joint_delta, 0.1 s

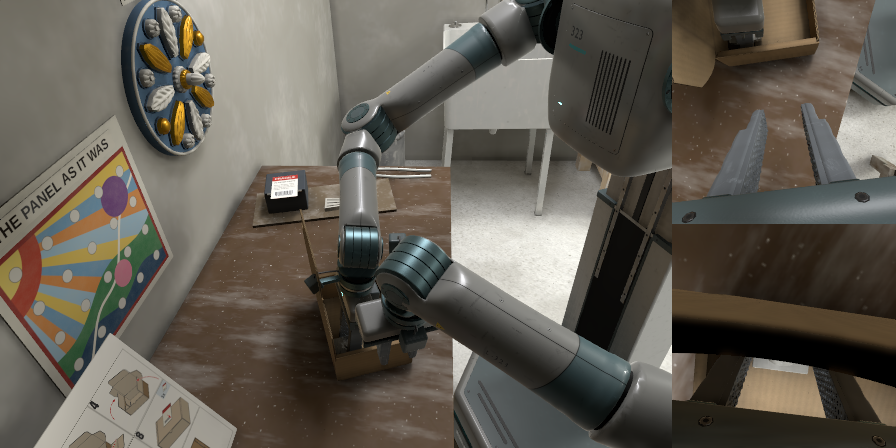R joints 62 8 -90 81 54 -80 78, 613 47 23, 17 -1 -99, -3 -100 0, 55. L joints 53 46 -55 109 79 -90 -38, 562 212 185, -1 -31 -95, -100 2 0, 36. Torso joints 824. Base. Camera 709 668 820, -13 -78 -61, -97 24 -10

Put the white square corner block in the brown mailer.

R496499499494497505498491
